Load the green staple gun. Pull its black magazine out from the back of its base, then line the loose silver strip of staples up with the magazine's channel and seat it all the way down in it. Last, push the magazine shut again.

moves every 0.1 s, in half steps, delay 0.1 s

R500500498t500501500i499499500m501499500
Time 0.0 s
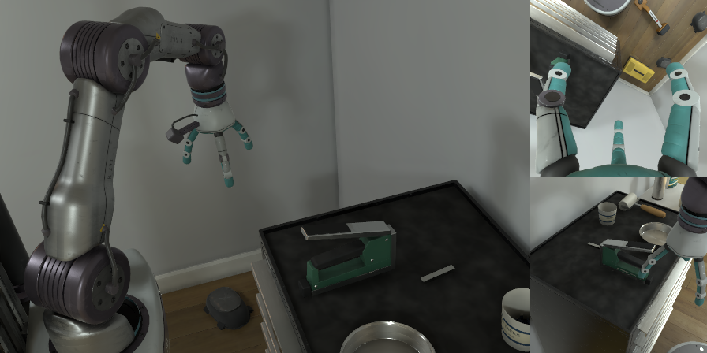C535 R462645480500600499475501597119t500431623i559534623m441534623e438570431

Rt500503500i495497501m505497501
Rt500519505i481489505m519489505
Rt500523505i481489504m519489504
Rt500522504i481489503m519489503
Rt500514501i486492500m514492500
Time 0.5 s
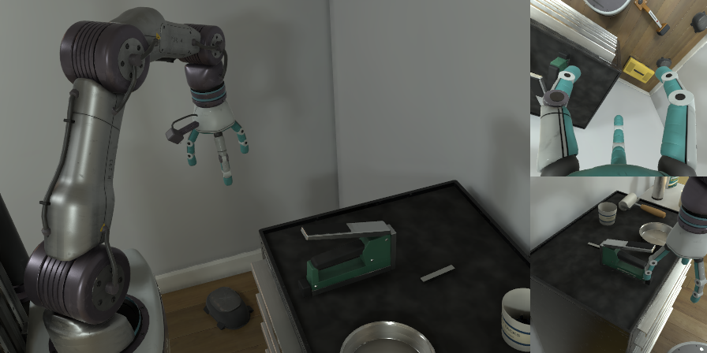C535 R462645480500600499475501597093t500446627i546526627m454526627e438570431

Rt500509499i489493499m511493499
Rt500507498i491495498m509495498
Rt500508498i493496498m507496498
Rt500511496i494496497m506496497
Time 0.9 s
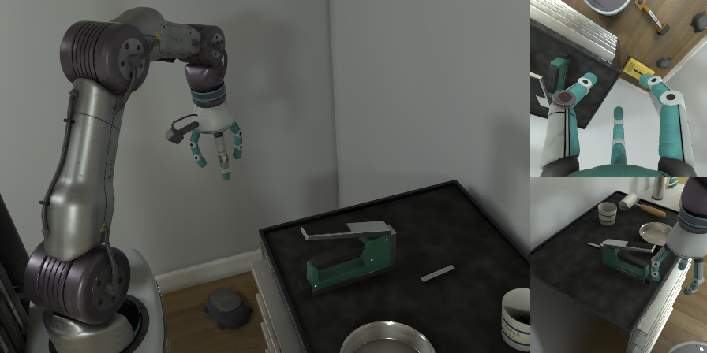C535 R462645480500600499475501597057t500463627i530517626m470517626e438570431

Ri495497497m505497497
hold
hold
hold
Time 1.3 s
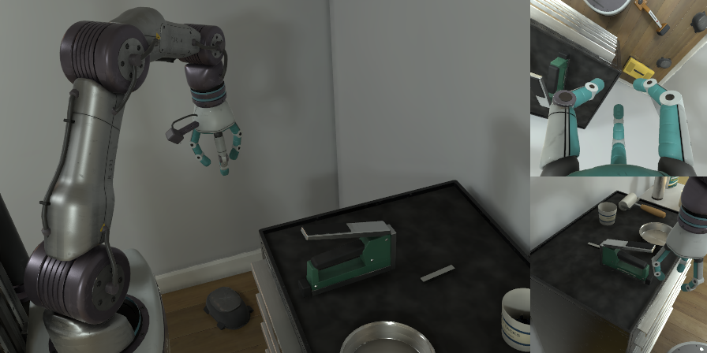C535 R462645480500600499475501597041t500473623i523514623m477514623e438570431

hold
R501498496
hold
R501498496
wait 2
R501502496502502500500
R507510486504514499500
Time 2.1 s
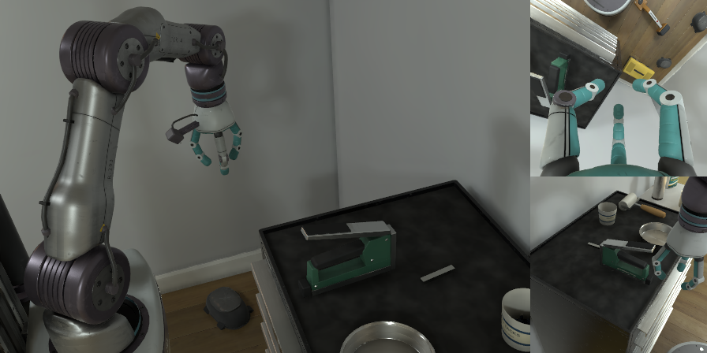C535 R462645480500600499475501597041t500473623i523514623m477514623e438569431

R514520474508530498500
R521534460511548495500
R527546450516562496500
R532552445518570496500
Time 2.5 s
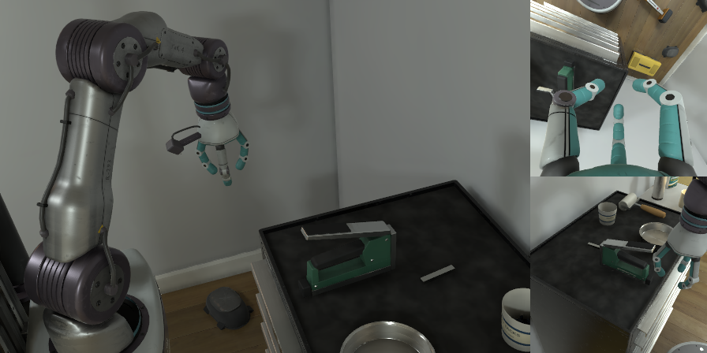C535 R464650475503600504497496600041t500473623i523514623m477514623e438567427

R534554443519574495500
R536558442520574497500
R536558444520574499500
R537560446522572499500
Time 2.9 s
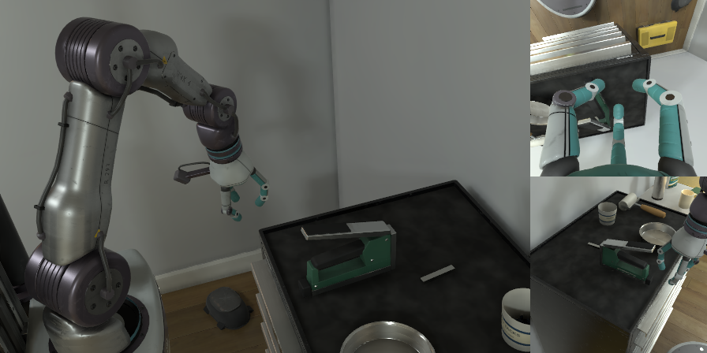C535 R472664463512598515554481582041t500473623i523514623m477514623e442566422

R539562448522568499500
R536558454518560500500
R532550464516548500500
R527538473512536499500
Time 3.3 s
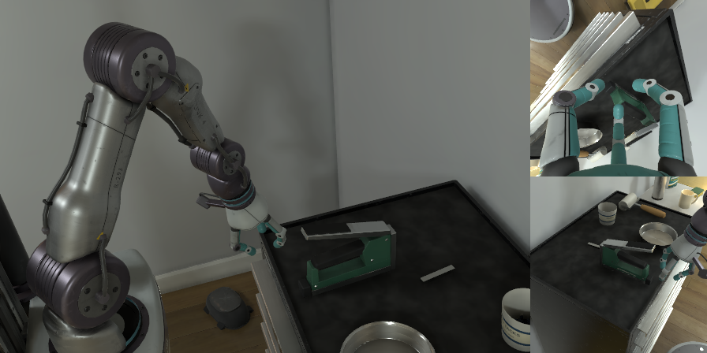C535 R479675454521596521583472548041t500473623i523514623m477514623e449570424

R520526481508524500500
R511514487504512499500
hold
hold
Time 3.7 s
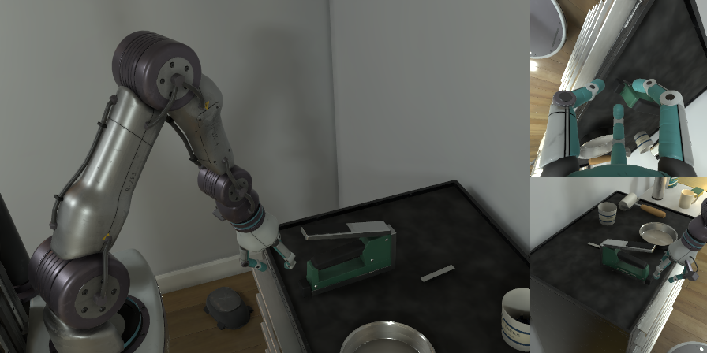C535 R483682451525594523591469529041t500473623i523514623m477514623e455574426

hold
hold
R518514490501500496500
R535532483502500491500
R544542486504500489500
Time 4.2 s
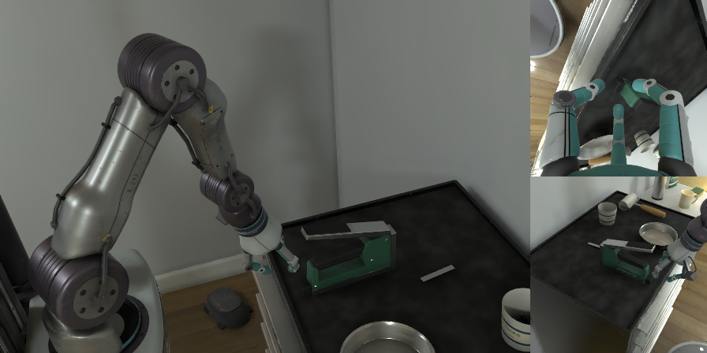C535 R485684450527593523590467529041t500473623i523514623m477514623e456575426

R545544489505498486500
R535536494505498486500
R524526498505500488500
R516516500504500493500
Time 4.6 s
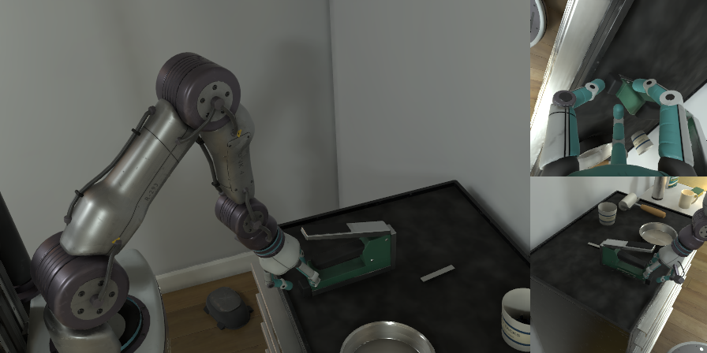C535 R494693449535590526586458528041t500473623i523514623m477514623e466584429

R515508501501498496500
R518502496499496496500
R525500492495492495500
R529500491493490496500
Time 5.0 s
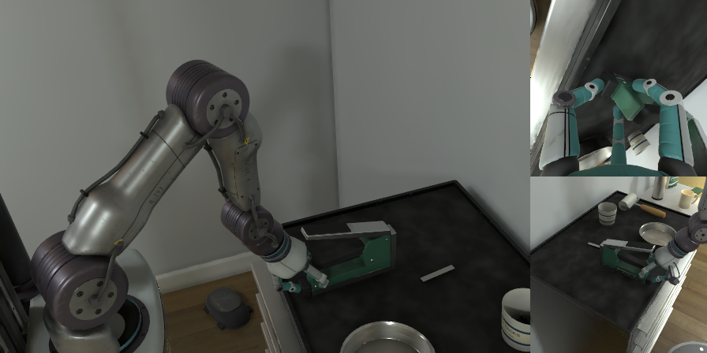C535 R497694449538588527584455530041t500472624i523514623m477514623e468587429

R533500492492488494500t500503499
R540500495492488494500t500505498
R547500497492488494500t500508498
R552500502492488494500t500510497
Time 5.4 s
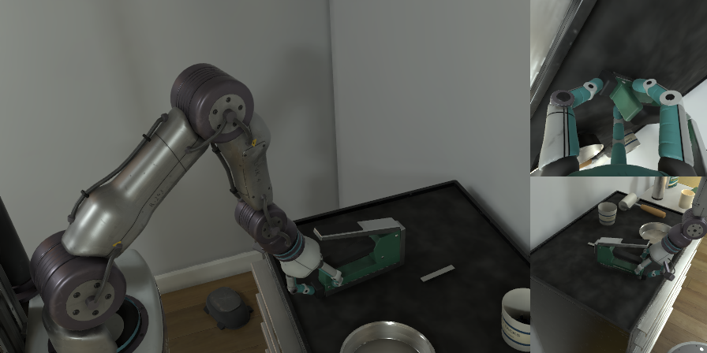C535 R504694449539589525579454540042t500471623i523514623m477514623e470588427

R553498508495488495500t500511498
R553498516497494497500
R551498523500498498500t500503500
R550498527t500497501
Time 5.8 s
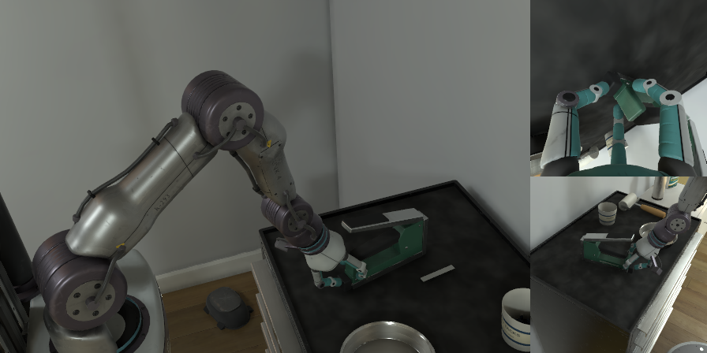C535 R515695452540588524575453547036t500480622i523514623m477514623e473590427

R547498526t500490502
R540500521t500486502
R530500515t500485501
R516500507t500491500
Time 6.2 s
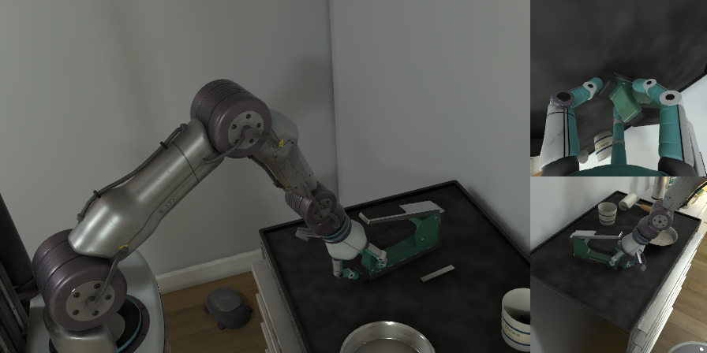C535 R524694457540588524575453547044t500467624i523514623m477514623e475595428

R504500501t500502500
Rt500511499
Rt500510499
Rt500508499
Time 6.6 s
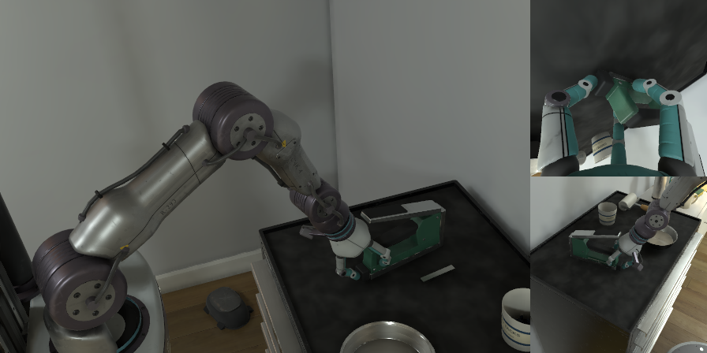C535 R525695458540588524575453547046t500465624i523514623m477514623e476596428

R501498498
hold
hold
R492496494502506501500
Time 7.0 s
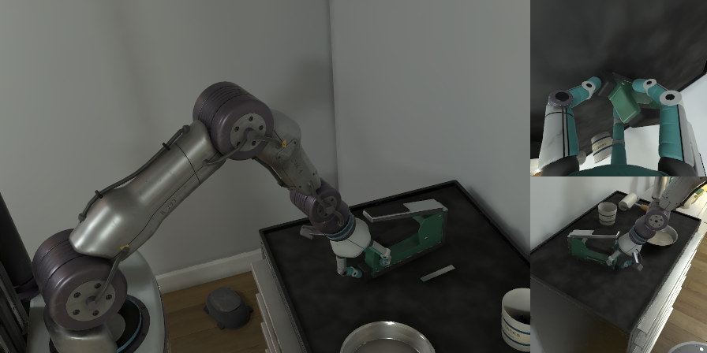C535 R526695458540588524575453547044t500468624i523514623m477514623e476596428

R483490488507512503500
R463474476505510503500t500503500
R447458465502506501500
R449448459t500501500
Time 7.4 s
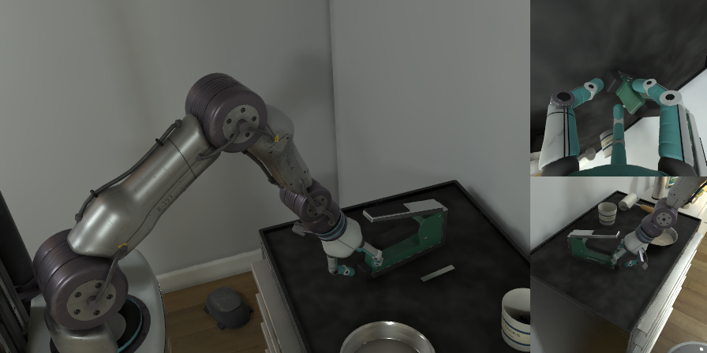C535 R520691455540588524578453540041t500472623i523514623m477514623e474592427

R461448458500500498500
R475458463500500498500
R483470473
R492484485500500500500
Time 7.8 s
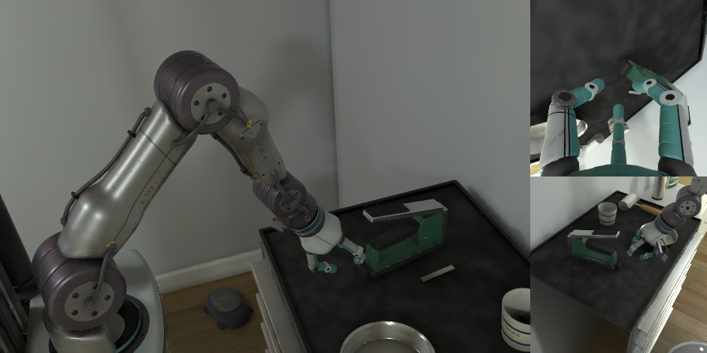C535 R512681448542587524578452540041t500472623i523514623m477514623e467580422

hold
hold
Rt500489500i493496500m507496500
Rt500490500i493496502m507496502
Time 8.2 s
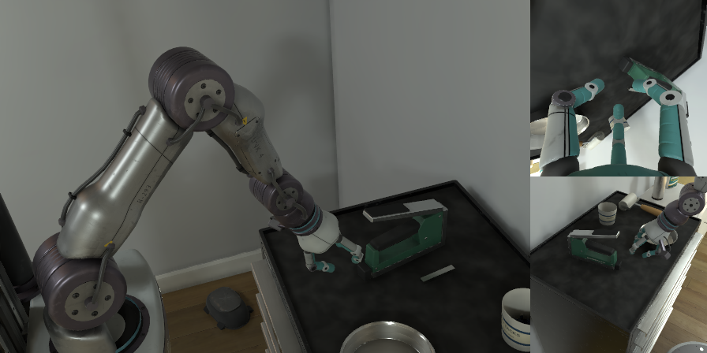C535 R512680447542588524578452540041t500470623i523513623m477513623e465579420

Ri492496502m508496502
Ri492496501m508496501
Ri491495500m509495500
Ri490494498m510494498
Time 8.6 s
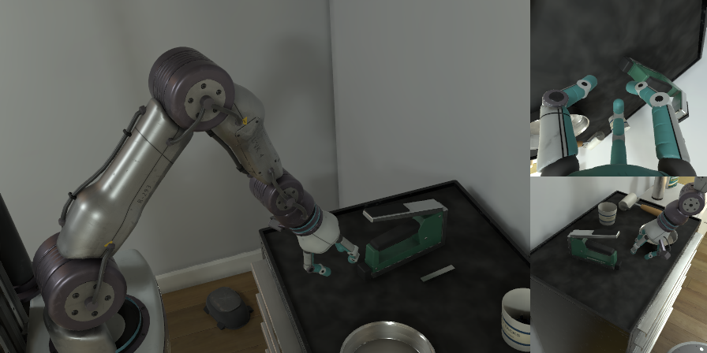C535 R512680447542588524578452540034t500463623i515509625m485509625e465579420

hold
hold
hold
R512508505500500502500
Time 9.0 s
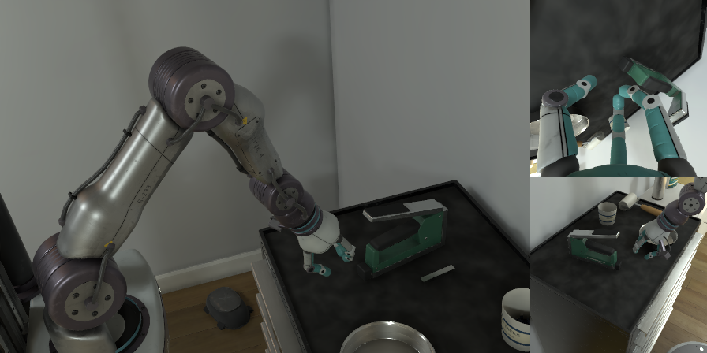C535 R512680447542588524578452540022t500462623i507504623m493504623e465579420

R523520517499500504500
R533532527497500507500
R538538532498502509500
R534538531498502509500
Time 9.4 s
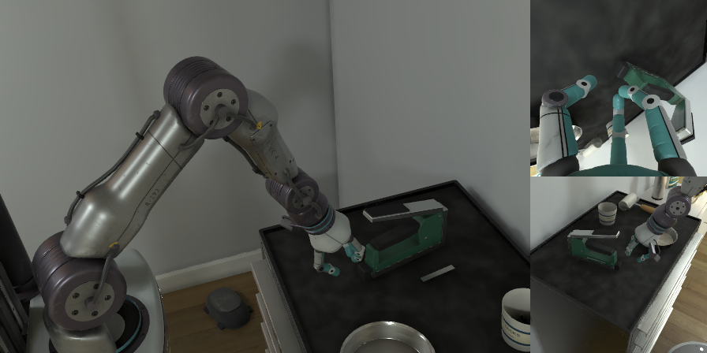C535 R517685452539589523580455540021t500462623i506504623m494504623e469583423

R526534523
R517528510500500502500
R509524502
R502524500
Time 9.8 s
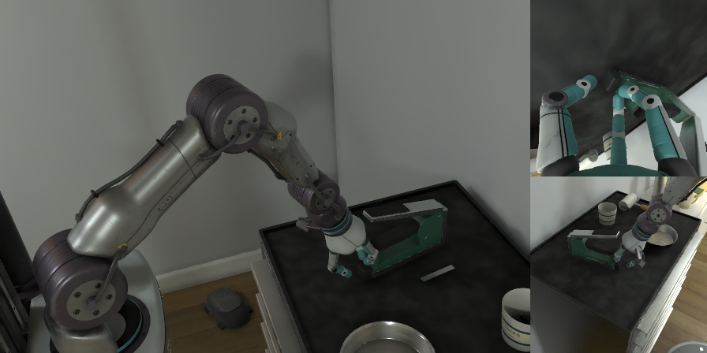C535 R523692456535591521582459540021t500462623i506504623m494504623e474592427

R500522498
R499514496
R499514496m500500502
Ri500500501
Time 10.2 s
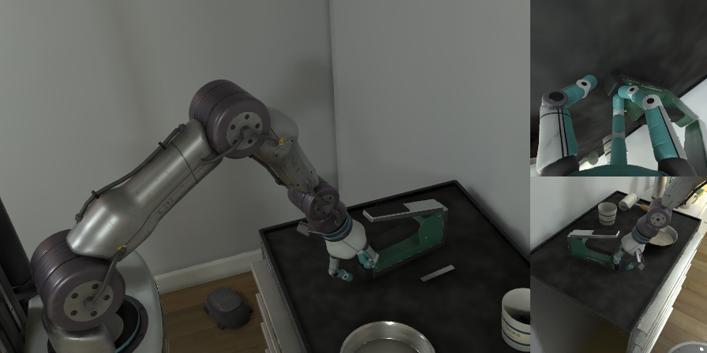C535 R523694456537590522581457540020t500462623i506503623m495503623e475595428

hold
R500516498i499500502m501500502
R500520498
R500522498
R504502499500500500500i500500499m499501500
Ri501500498
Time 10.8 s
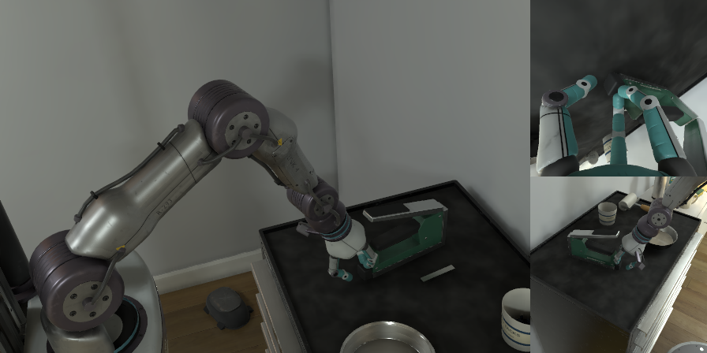C535 R523694456537590522581457539020t500462623i506503624m495503623e475595428

Ri502501498m498501499
Ri501501498m498501499
Ri500500499m497501500
R499502496i499500501m498501501
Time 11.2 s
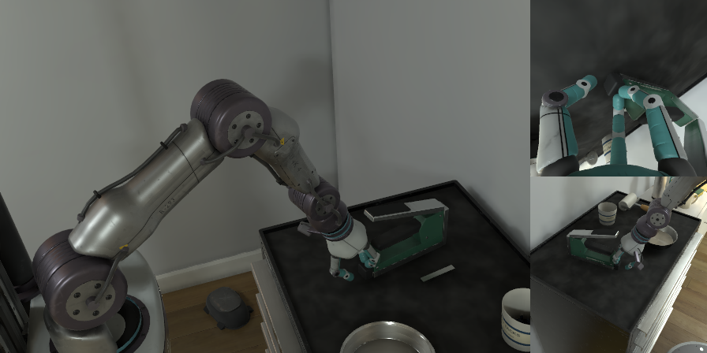C535 R523694457537590522581457540021t500462623i507504622m494504622e475595428

R500508498499500502500m498501503
R500516498499500504500m501500502
Rm503498502
Ri498499502m504497501
